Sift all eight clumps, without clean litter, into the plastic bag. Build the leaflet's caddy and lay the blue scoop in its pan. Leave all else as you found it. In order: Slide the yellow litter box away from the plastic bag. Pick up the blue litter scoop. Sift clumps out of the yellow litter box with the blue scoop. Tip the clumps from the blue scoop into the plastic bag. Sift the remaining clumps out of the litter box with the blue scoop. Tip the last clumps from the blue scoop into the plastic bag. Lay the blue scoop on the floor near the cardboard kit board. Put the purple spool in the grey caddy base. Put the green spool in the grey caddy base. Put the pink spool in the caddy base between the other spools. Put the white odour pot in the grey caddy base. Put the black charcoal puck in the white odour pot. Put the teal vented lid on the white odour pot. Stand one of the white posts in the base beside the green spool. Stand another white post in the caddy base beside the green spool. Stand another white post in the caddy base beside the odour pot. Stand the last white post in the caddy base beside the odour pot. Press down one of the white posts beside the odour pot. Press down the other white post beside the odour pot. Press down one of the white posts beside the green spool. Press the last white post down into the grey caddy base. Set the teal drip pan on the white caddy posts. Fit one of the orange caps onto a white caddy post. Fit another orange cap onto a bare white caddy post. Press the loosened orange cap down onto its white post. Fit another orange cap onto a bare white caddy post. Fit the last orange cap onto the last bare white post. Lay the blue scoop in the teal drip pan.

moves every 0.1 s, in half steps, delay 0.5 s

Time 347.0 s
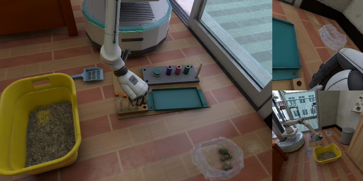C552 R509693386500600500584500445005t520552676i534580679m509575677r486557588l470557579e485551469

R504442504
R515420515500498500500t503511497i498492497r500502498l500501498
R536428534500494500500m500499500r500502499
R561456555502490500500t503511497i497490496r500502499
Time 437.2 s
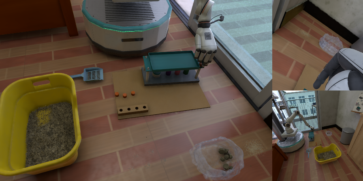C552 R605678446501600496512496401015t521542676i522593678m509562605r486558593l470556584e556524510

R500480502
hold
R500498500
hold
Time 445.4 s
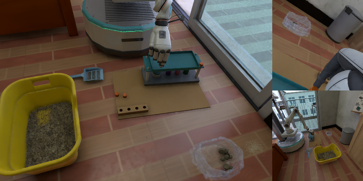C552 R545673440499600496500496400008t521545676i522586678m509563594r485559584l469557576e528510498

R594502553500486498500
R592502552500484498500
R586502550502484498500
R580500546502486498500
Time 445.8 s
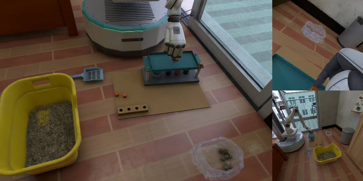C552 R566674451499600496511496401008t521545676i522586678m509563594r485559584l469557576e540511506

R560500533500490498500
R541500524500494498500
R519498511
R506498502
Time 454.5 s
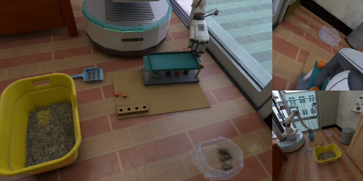C552 R603681471500600496504496400014t519542676i522591677m509563594r485559584l469557576e563522523

Rt500499501m500500503l501500502
Rm500500503r500499502l501500502
Rt500504500i500497500m500499504r500498503l501501503
R500498498t501506500r500498503l500501502
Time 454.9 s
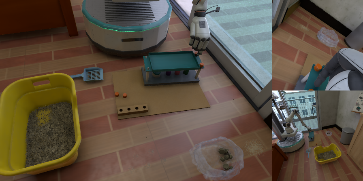C552 R603676471500600496504496400015t520541676i521592678m509563598r486559588l470555580e560518524

Rm500499502
Rt500504500i500497500
Rt500504500i501497500m499500501
Rt500504500i501497500
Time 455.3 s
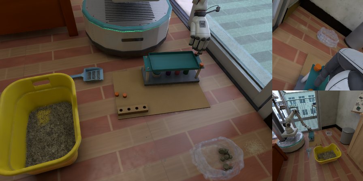C552 R603676471500600496504496400016t521541677i522593678m509563603r486558592l470555583e560518524

R498504500t500504500i501496500
R498512502t500504500i500497500
R498518502t500504500i500497500
R498520502t500504500i500496500
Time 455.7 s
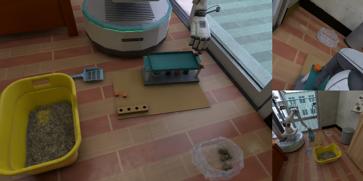C552 R603676471500600496504496400008t522547677i522590678m509562605r486557594l470555585e560518524

R498520500t500503500i500499500
Rt500502501i499501500m501500500
Rt501502501
Rt501503501
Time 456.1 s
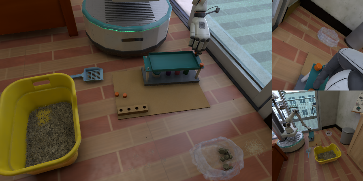C552 R603678471500600496504496400000t522552676i523585678m508562606r486557594l470555585e561519524

Rt501504500
R494516500t502488500
R496512498t502480499i499506499
R498506496t502477499
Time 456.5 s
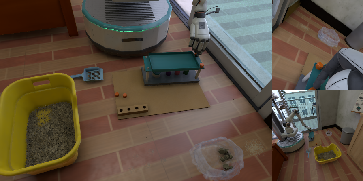C552 R603678471500600496504496400000t520556677i522587678m509562606r486557594l470555585e561520524

R500498498t501480499
R502488498t500497500
R500490500500500500500t500505501i500500501
Rt499508501
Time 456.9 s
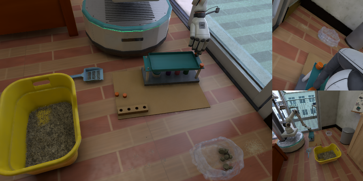C552 R603678471500600496504496400000t521554676i522587678m509562606r486557594l470555585e561520524

hold
R500492500
R500478500
R500476500
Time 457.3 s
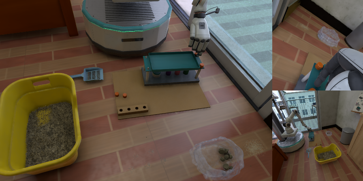C552 R603678471500600496503496400021t522535676i521593678m509562606r486557594l470555585e561520524

hold
hold
R500498500
hold
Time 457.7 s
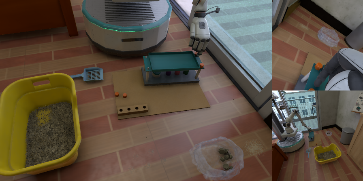C552 R603676471500600496504496400016t521540676i522593679m509562606r486557594l470555585e560518524

R500496492500498500500
R501496476500496500500
R502498456500492500500
R505500434500490498500
R508500424500492498500
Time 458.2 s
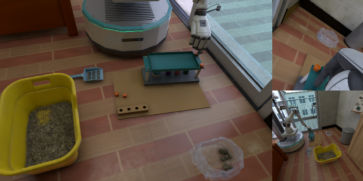C552 R603675471500600496503496400016t521540676i522593679m509562606r486557594l470555585e559517525

R506504422500494500500
R505508434
R504506452
R503504472498500498500
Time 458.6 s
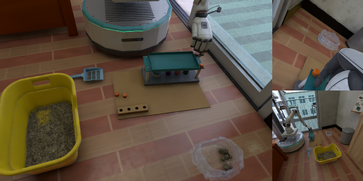C552 R604675464500600496508496400016t521540676i522593679m509562606r486557594l470555585e558518521

hold
hold
hold
R498498494t500504500i500493499
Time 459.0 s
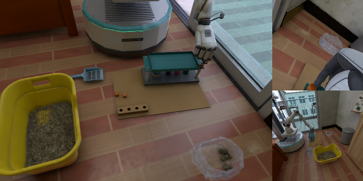C552 R605676448500600497512497401016t521540676i522593679m509562606r486557594l470555585e556522511

R498498490
Ri500494500
R500498498t500503500i500496500
Rt500503500i500496500
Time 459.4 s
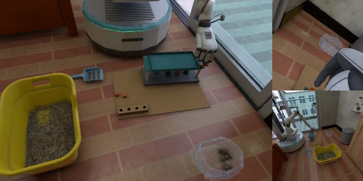C552 R605677446500600496512496401016t521540676i522593679m509562606r486557594l470555585e556523511

Rt500504500i501495500
R498504500t500504500i501496500
R498510502t500504500i501495500
R498514502t500504500i500495500
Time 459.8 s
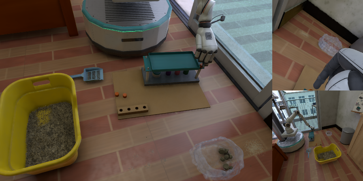C552 R605677445500600496512496401008t521544676i522585678m509562606r486557594l470555585e555523510

R498516502t500499500i500499500
R496520504t501505499i501495498m500500498r500500498l501500499
R496522504m500500497r500500497l501501498
R496522504t501505499m500500497l500501497
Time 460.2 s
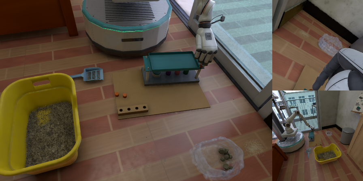C552 R605677445500600496512496401002t522548676i523581678m509562606r486557594l470555585e556524510

Rm500500497r500500498
hold
hold
R494514504t500502499i500497499
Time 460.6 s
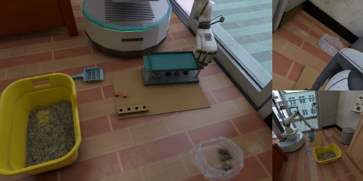C552 R605678445501600496512496401000t521549676i523579678m509562605r486557593l470555584e556525509

R496508502t500501500i500500501m500500501
R498504500t500499500i500501500
R498498500t500498500i500502500
Rt500497500i500503499
Rt500497500i499504500
Rt500491500i498511500m500500501r500500502l500500501
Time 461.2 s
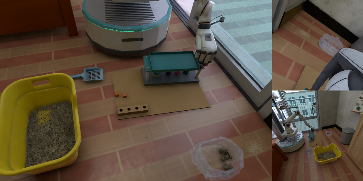C552 R605678445501600496512496401000t521549676i523580678m509562601r486557590l469556582e556525509

R500496500t501487500i499513500m500500502l501500502
R500486500t501486501i499510500m500500502r500500503
R500474500t501492501m500499502l501499502
R500478500t500501500
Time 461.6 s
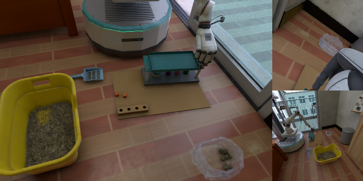C552 R605678445500600496512496401004t521547676i523582678m509562602r486557590l469556582e556525510

Rt500506500
hold
hold
R484492495498494502500
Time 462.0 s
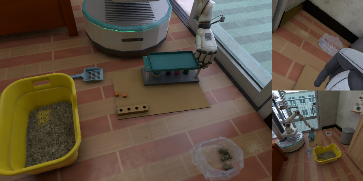C552 R605677445500600496512496401022t521535676i522593678m509562604r486557593l470556583e556524510

R464488490496488504500
R439492483494480506500
R419500478494474508500
R409502474496472504500
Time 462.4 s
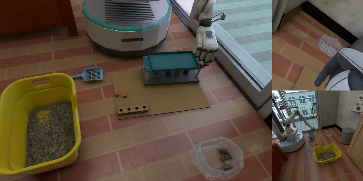C552 R605675445500600496512496401020t522537677i522594678m509562605r486557594l470555584e555522510

R409502476498474502500
R405502473500476500500
R407502474502478498500
R407502474504480498500
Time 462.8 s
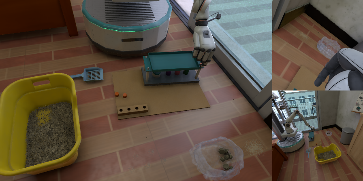C552 R598673442498600493521494402019t522538677i522594678m509562605r486557594l470555584e551519509

R407500474502480496500
R409500474502480494500
R407502474502478494500
R409502474500476492500
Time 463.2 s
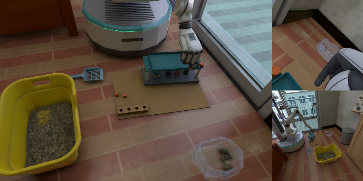C552 R578674436496599490540493409019t522538677i522594678m509562605r486557594l470555584e539516500

R409502474498474492500
R409502474498472490500
R413502476497470488500
R413502476495466488500
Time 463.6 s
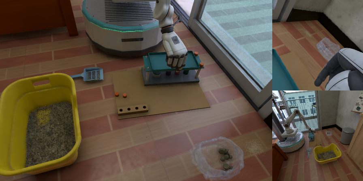C552 R557675431500600492553493416019t522538677i522594678m509562605r486557594l470555584e522515491

R421502478494464490500
R431502481496464492500
R439502483496464494500
R445502483494462496500
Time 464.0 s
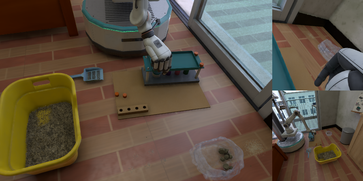C552 R536676424508599492570488429019t522538677i522594678m509562605r486557594l470555584e498519482

R453502486494462498500
R457502486496462500500
R459500486496462502500
R463500486498462506500
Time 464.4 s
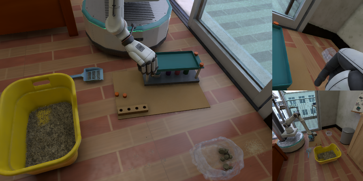C552 R519676420518598491585480451019t522538677i522594678m509562605r486557594l470555584e482526478

R467500486500462508500
R471498489500464510500
R473498489499464512500
R475500489499464512500
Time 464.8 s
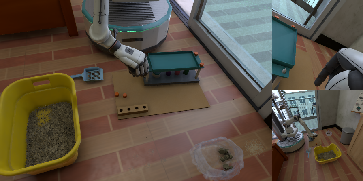C552 R510677417521597492594477475019t522538677i522594678m509562605r486557594l470555584e476533476

R477502489499464512500
R476506491499464512500
R478524491499466512500
R482558491499470512500
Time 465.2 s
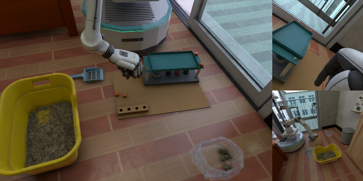C552 R502677415518598497598482503019t522538677i522594678m509562605r486557594l470555584e474540474

R486586493502478508500
R494596498500490504500
R500590500498496502500
R502570500
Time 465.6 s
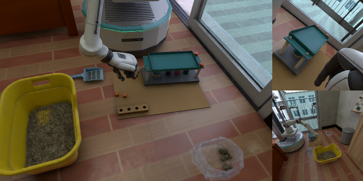C552 R495678412509600500594491533019t522538677i522594678m509562605r486557594l470555584e476550471

R502542498
R502516498
hold
hold
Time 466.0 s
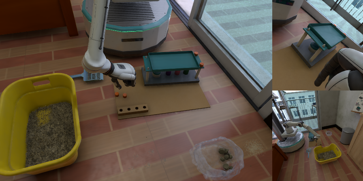C552 R492694412504600503589495545019t522538677i522594678m509562605r486557594l470555584e477566468

hold
hold
R502510496
R504522494
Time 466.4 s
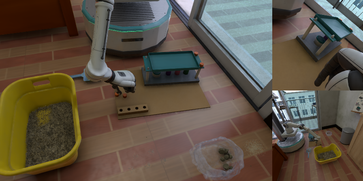C552 R492705412504600502589496546019t522538677i522594678m509562605r486557594l470555584e477577469

R504534496
R502536496
R502532498
R500524500
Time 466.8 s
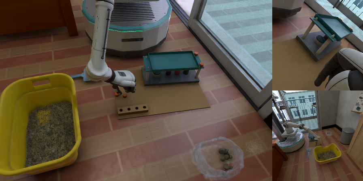C552 R492705412504600502589496546019t522538677i522594678m509562605r486557594l470555584e478576468

R500512500
hold
R502506504500500500500
Rt498497501
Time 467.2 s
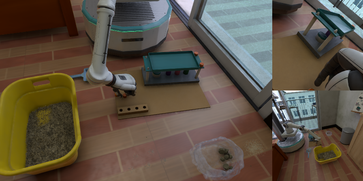C552 R493712410504600502589496545019t522538677i522594678m509562605r486557594l470555584e478588470

hold
hold
R500502504t497496501
R500500504
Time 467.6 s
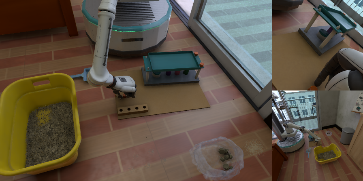C552 R493714410503600501589497545017t523540676i522594678m509562605r486557594l470555585e479589470

R500498502t497495501
hold
hold
hold
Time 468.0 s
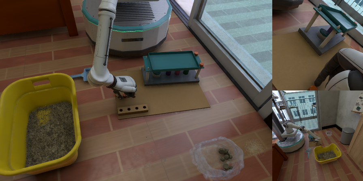C552 R493714410502600501589497545017t523540676i522594678m509562605r486557594l470555584e479588470

Rt500506500i500495500
Rt500507500
Ri500495500
Rt500507499i500495500
Rt501504499r500500499
Rt501506499i501495499m500500496r500500496l500501497
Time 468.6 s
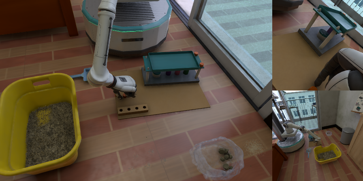C552 R493713410503600502589497545019t521537677i522594678m509562605r486557594l470555584e479588470

Rt501505499m500499495l501500496
Rt501506499i501495499r500500496l501501496
Ri500497499m500500495r500500496l501501496
Rt500504499
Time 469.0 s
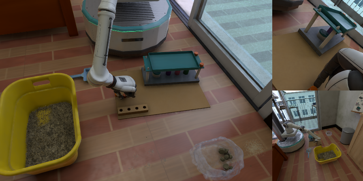C552 R492713410503600502589497545010t521544677i522589678m509561605r486557594l470555584e478588470

Rr500501497l500501498
Rm499501499r500502498
R500488502
R500470502
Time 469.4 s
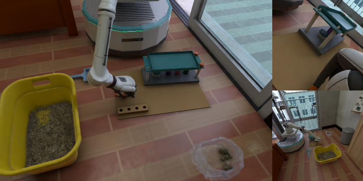C552 R493714410503600502589496545007t521546677i522586678m509561601r486557590l470556581e478588470

R504446504500498500500
R509426512500492500500
R519422527500482500500
R528432543502472500500
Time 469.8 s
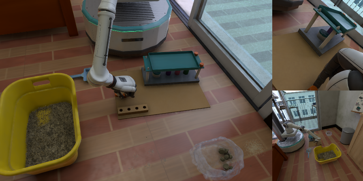C552 R493714410503600502589496545007t521546677i522587678m509562597r486558586l470557578e478588470

R533450556502466498500
R535462558502464498500
R535466558502464500500t501505499m500500499
R537466560502464500500i501496499m500500498l500500499
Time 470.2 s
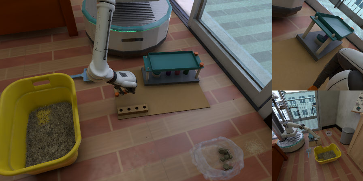C552 R494704412503600501588497548007t521546677i522587678m509562597r486559585l470557578e479574468

R537466558502464500500r499501499
R537468558504464500500m500500498
R535468558504464500500r500500499l501500499
R535468558502464500500
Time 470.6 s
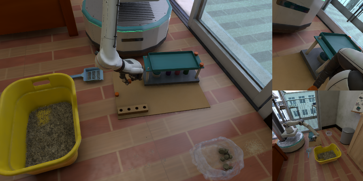C552 R500692422503600501574497567007t521546677i522587678m509562597r486559585l470557578e485556468

R535468556502464500500
R535468556502464500500
R535468556504464500500
R535468558502464500500
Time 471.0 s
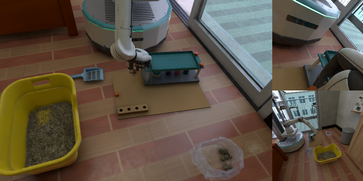C552 R509684436502600502551497586007t521547677i523587678m509563595r486559585l469557577e496541471

R533470556502466500500
R534474552502468500500
R526490539502476500500
R513514523502486500500
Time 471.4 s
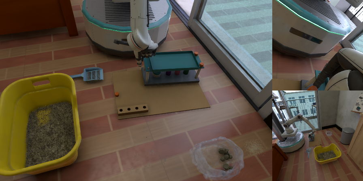C552 R517677449501600502526497597007t521547677i523587678m509563595r486559584l470557576e506531476

R504522508
R502512502t501504499i500496499
Ri500497499m500500501
Rr499500501l500500501
